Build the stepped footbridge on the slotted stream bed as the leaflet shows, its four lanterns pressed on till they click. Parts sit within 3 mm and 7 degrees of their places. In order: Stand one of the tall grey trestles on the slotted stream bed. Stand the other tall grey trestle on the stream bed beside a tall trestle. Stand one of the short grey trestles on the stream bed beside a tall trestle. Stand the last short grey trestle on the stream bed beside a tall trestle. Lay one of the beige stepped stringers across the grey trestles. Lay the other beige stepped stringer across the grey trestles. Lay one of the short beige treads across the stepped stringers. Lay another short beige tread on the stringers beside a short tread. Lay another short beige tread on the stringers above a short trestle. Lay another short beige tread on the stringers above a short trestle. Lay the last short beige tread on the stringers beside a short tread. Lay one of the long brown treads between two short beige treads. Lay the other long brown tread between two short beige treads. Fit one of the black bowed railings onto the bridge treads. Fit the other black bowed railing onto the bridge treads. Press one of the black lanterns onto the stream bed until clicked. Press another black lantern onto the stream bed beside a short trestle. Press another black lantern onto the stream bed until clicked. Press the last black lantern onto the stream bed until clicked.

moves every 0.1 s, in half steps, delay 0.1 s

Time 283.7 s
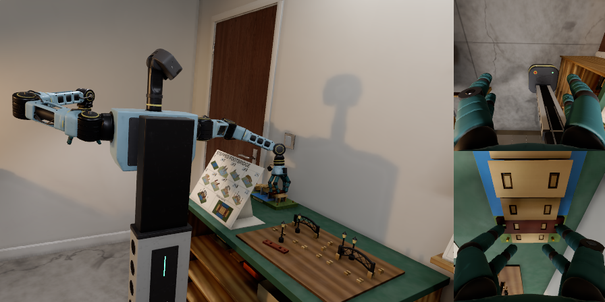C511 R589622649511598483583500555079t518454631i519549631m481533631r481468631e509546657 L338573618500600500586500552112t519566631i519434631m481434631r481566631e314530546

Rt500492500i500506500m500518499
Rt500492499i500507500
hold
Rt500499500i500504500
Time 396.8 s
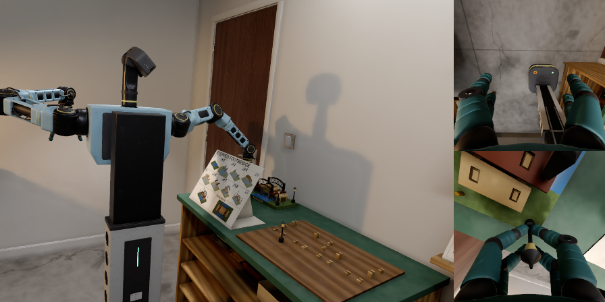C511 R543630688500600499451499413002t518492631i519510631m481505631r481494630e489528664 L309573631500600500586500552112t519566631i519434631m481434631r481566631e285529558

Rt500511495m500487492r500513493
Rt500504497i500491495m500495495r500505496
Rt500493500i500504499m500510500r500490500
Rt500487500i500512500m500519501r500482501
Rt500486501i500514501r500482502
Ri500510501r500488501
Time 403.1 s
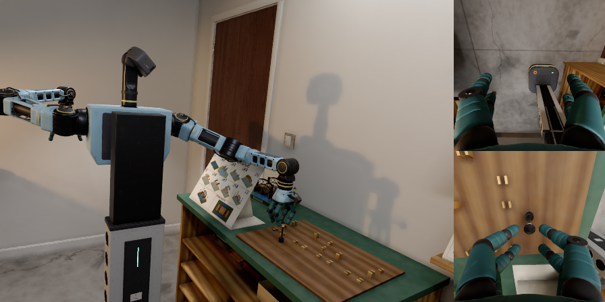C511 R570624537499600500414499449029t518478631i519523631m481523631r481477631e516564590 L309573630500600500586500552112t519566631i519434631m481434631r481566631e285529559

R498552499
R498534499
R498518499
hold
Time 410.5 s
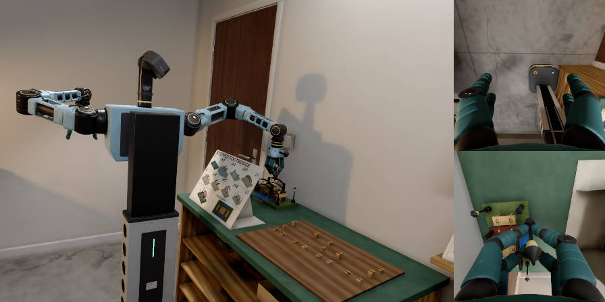C511 R574596640500600499414499449000t518493631i519509631m481506630r481495630e508518674 L320573651500600500586500552112t519566631i519434631m481434631r481566631e296529579

R487506641
R487506641
R487506641
R487508641
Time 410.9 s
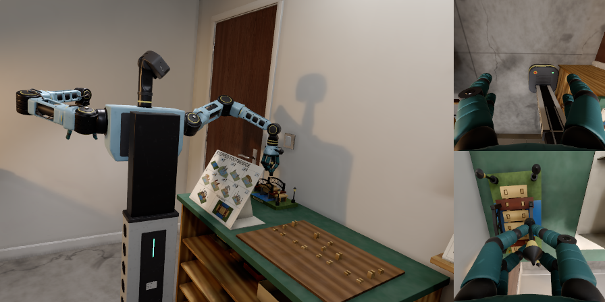C511 R572597666500600499414499449000t518493631i519509631m481506630r481495630e501517679 L320573651500600500586500552112t519566631i519434631m481434631r481566631e296529579

R487514641
R489520639
R489538632
R489554622
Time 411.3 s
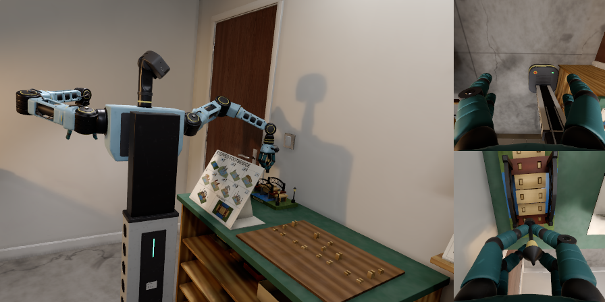C511 R570600686500600499414499449000t518493631i519509631m481506630r481495630e499521682 L320573651500600500586500552112t519566631i519434631m481434631r481566631e296529578

R489576601
R492590576504500501500
R496588546
R500578524
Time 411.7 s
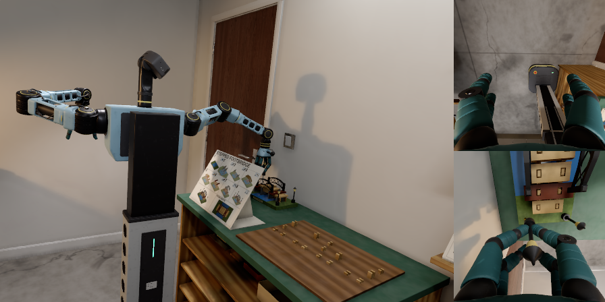C511 R569612703499600499414499449000t518493631i519509631m481506630r481495630e502530682 L320573651500600500586500552112t519566631i519434631m481434631r481566631e296529578

R501560506
R501544498
R500530497
R500520497
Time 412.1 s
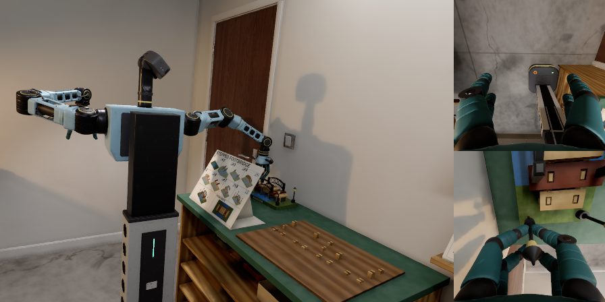C511 R569622705499600500414499449000t518493631i519509631m481506630r481495630e504535681 L320573651500600500586500552112t519566631i519434631m481434631r481566631e296529578

R500512497
hold
hold
hold
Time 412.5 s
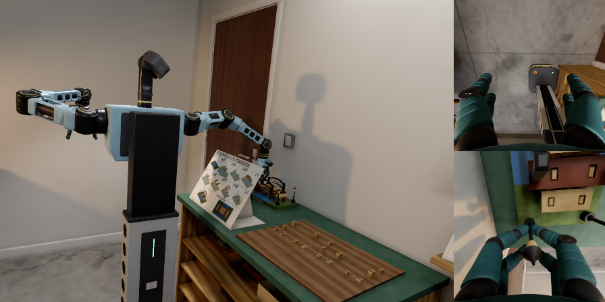C511 R569625705499600500414500449000t518493631i519509631m481506630r481495630e505536681 L320573651500600500586500552112t519566631i519434631m481434631r481566631e296529578

hold
hold
Ri500481490
R499496494
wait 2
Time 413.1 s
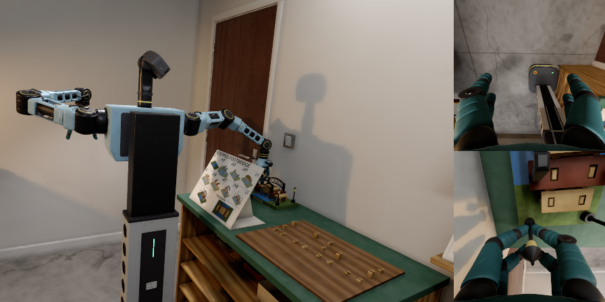C511 R569625705499600500414500449000t518493631i519509631m481506630r481495630e505535681 L320573651500600500586500552112t519566631i519434631m481434631r481566631e296529578

hold
R500498497
hold
R500500497
R501502498
R503506500497500500500
R502508501
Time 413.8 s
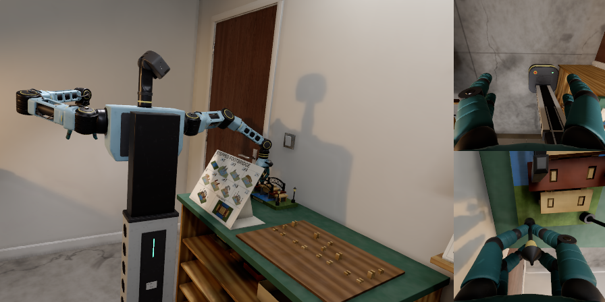C511 R569625705499600500414500449000t518493631i519509631m481506630r481495630e505536681 L320573651500600500586500552112t519566631i519434631m481434631r481566631e296529578

R502510501496502502500
R500510500
R498512499
R500514497
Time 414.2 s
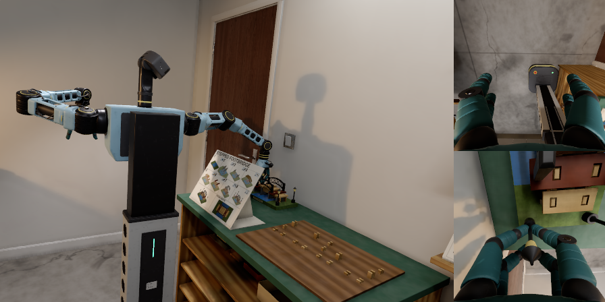C511 R569627706498600498414498450000t518493631i519509631m481506630r481495630e506538680 L320573651500600500586500552112t519566631i519434631m481434631r481566631e296529578

R500514497
R500514497
R500514497
R500514497
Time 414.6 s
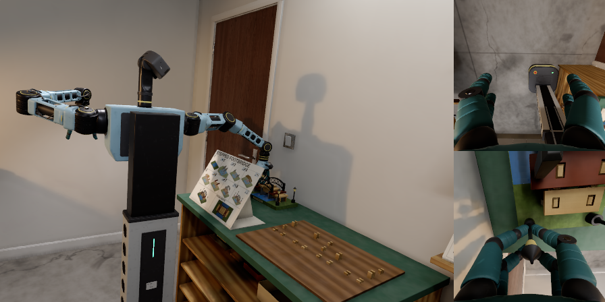C511 R569629706498600498414498450000t518493631i519509631m481506630r481495630e507540680 L320573651500600500586500552112t519566631i519434631m481434631r481566631e296529578

R500512497
R500516497
R501522496
R501522496
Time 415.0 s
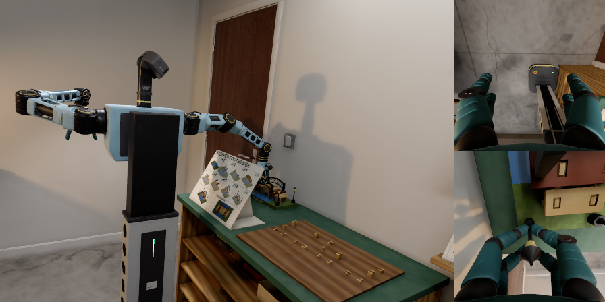C511 R569630706499600498414498450000t518493631i519509631m481506630r481495630e508541679 L319574650500600500586500552112t519566631i519434631m481434631r481566631e296529578

R501522496502500501500t500511495i500483492
R503502500
hold
hold
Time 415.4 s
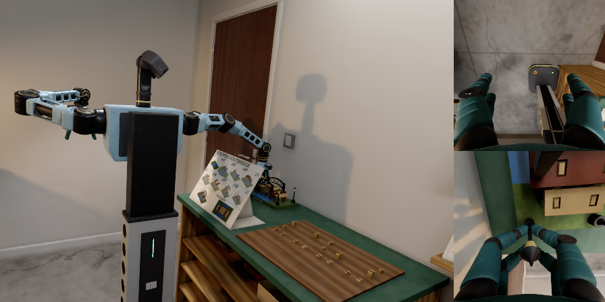C511 R569630706500600498414499449000t518492630i519509631m481506630r481495630e507541680 L319574650500600500586500552112t519566631i519434631m481434631r481566631e296529578

hold
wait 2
R501506496
R499512494
R499516494
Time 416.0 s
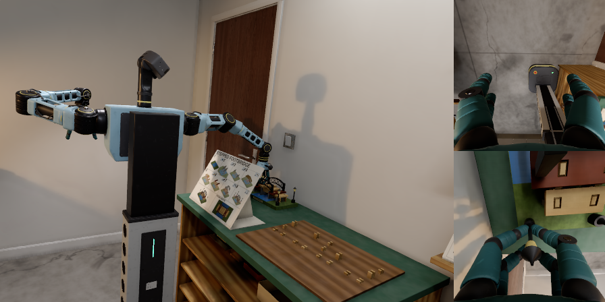C511 R569630706499600498414498449000t518493630i519509631m481506630r481495630e507541680 L319573650500600500586500552112t519566631i519434631m481434631r481566631e296529578

R498520496500500503500
R500526497
R500530497
R501534496
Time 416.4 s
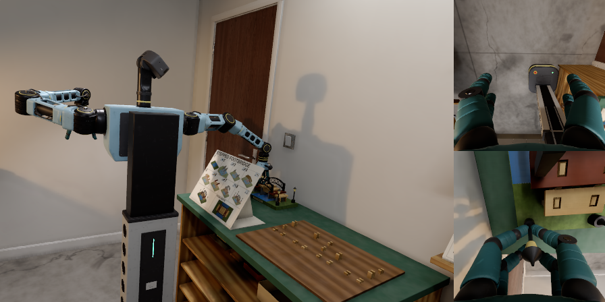C511 R569630706500600498414498449000t518492630i519508630m481506630r481495630e508542679 L319574650500600500586500552112t519566631i519434631m481434631r481566631e296529578

R504504501500500500500
hold
hold
hold
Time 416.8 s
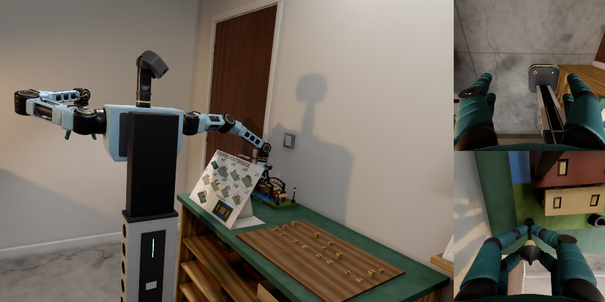C511 R569630706500600497414498449000t518493630i519509630m481506630r481495630e507541680 L319574650500600500586500552112t519566631i519434631m481434631r481566631e296529579

hold
hold
R503500500503500502500
R501496498505500503500
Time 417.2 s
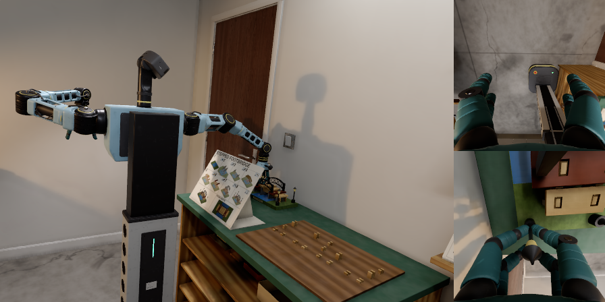C511 R569630706500600497414498449000t518493630i519510631m481506630r481495630e507541680 L319573650500600500586500552112t519566631i519434631m481434631r481566631e296529578

hold
R501496498
hold
Rt500509496
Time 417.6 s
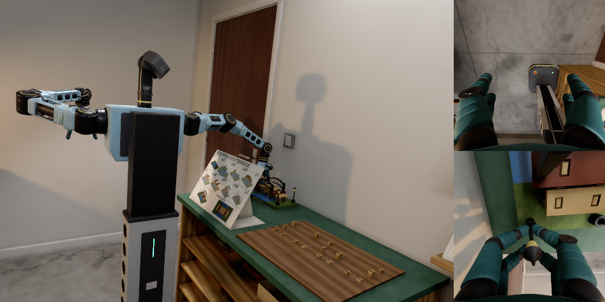C511 R569630706498600499414498449000t518494630i519510631m481506630r481495630e508541679 L320573651500600500586500552112t519566631i519434631m481434631r481566631e296529578

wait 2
Rt500505498i500490496m500493497r500507497
Rt500500499i500501500m500499500r500499500
Rt500498500i500502500m500502500r500498500
Rt500496500i500504500m500504500r500496500
Rt500489500i500509499m500511500r500490500
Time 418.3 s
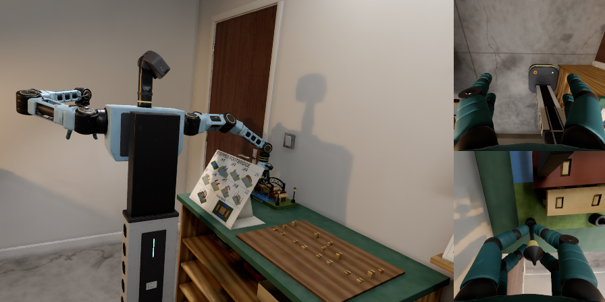C511 R570630706498600499414498449005t518492630i519513632m481508630r481492630e508541679 L320573651500600500586500552112t519566631i519434631m481434631r481566631e296529578

Rt500487501i500513499m500514501r500487501
Rt500489501i500508500r500488501
Rm500507500
Rr500496500
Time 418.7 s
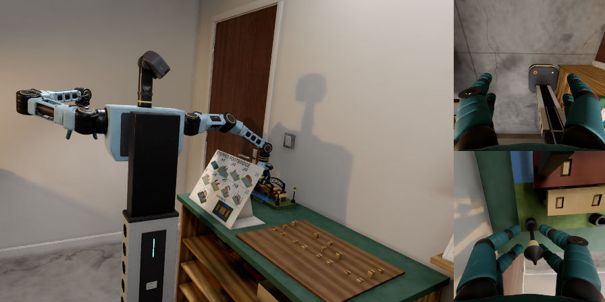C511 R570630706498600499414498449029t518478631i519523631m481521631r481478631e508541679 L320573651500600500586500552112t519566631i519434631m481434631r481566631e296529578

Ri500499500m500502500
R498486496
R498464496
R499430494
R500398490
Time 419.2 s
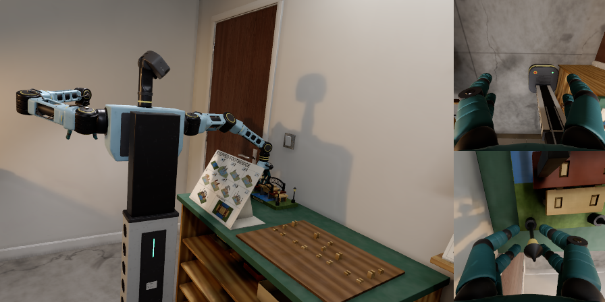C511 R569627706498600499414498449029t518478631i519523631m481522631r481477631e506538680 L320573651500600500586500552112t519566631i519434631m481434631r481566631e296529578

R498376482
R498366472
R497366456
R496372438
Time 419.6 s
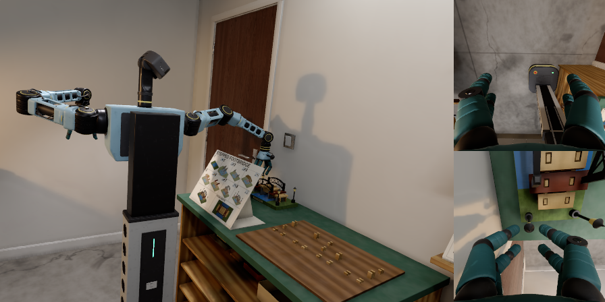C511 R569608703499600499414498449029t518478631i519523631m481522631r481477631e501526682 L320573651500600500586500552112t519566631i519434631m481434631r481566631e296529578

R493386417
R491406395500500500500
R489430379
R488452366500500500500
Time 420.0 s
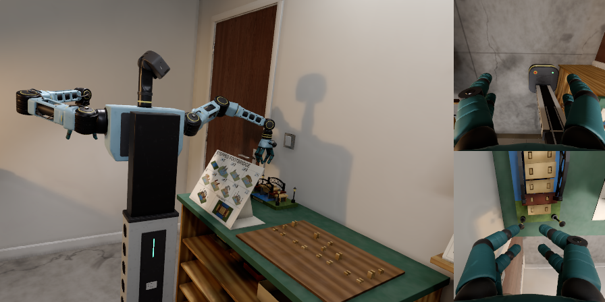C511 R568589688499600500414499449029t518478631i519523631m481522631r481477631e495515682 L320573651500600500586500552112t519566631i519434631m481434631r481566631e296529578

R486470362500500500500
R486484365500500500500
R488498380500500500500
R490514401
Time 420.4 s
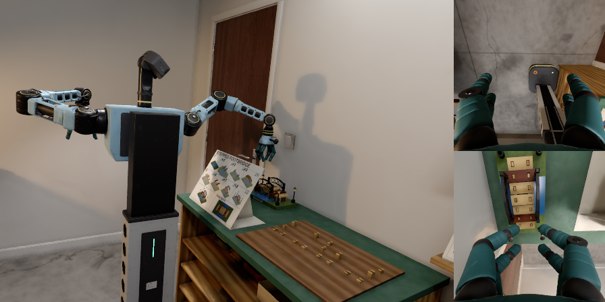C511 R567586669499600501414500449029t518478631i519523631m481522631r481477631e494510679 L320573651500600500586500552112t519566631i519434631m481434631r481566631e296529579

R493522431
R496526458
R498520479
R498514489
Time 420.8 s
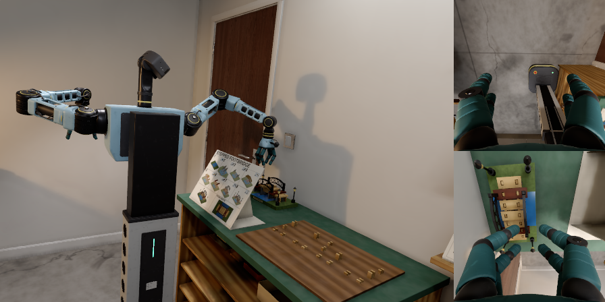C511 R566589659499600501414500449029t518478631i519523631m481522631r481477631e497510678 L320573651500600500586500552112t519566631i519434631m481434631r481566631e296529579

R499506494
hold
hold
hold
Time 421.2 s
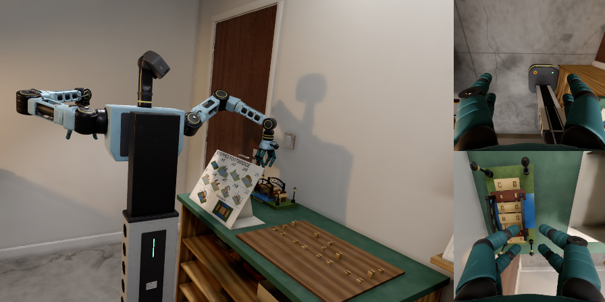C511 R565590658499600500414500449029t518478631i519523631m481522631r481477631e497510678 L320573651500600500586500552112t519566631i519434631m481434631r481566631e296529579

hold
hold
hold
hold
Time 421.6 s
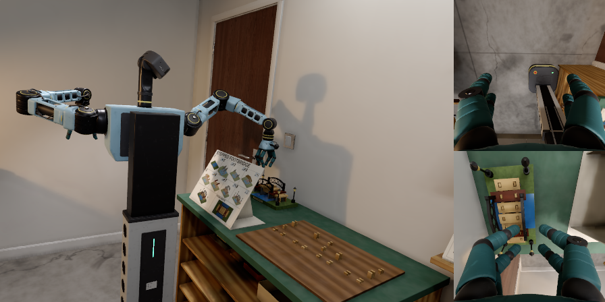C511 R566590658499600500414500449029t518478631i519523631m481522631r481477631e497510678 L320573651500600500586500552112t519566631i519434631m481434631r481566631e296529579

hold
hold
hold
hold
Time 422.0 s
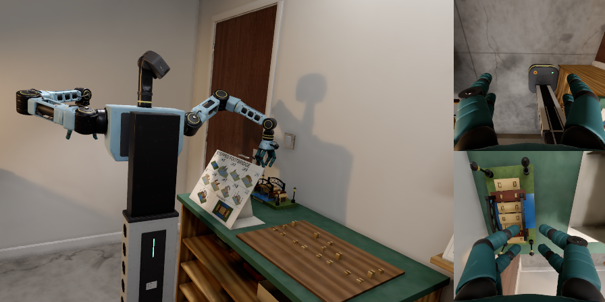C511 R566590658499600500414500449029t518478631i519523631m481522631r481477631e497510678 L320573651500600500586500552112t519566631i519434631m481434631r481566631e296529579

done
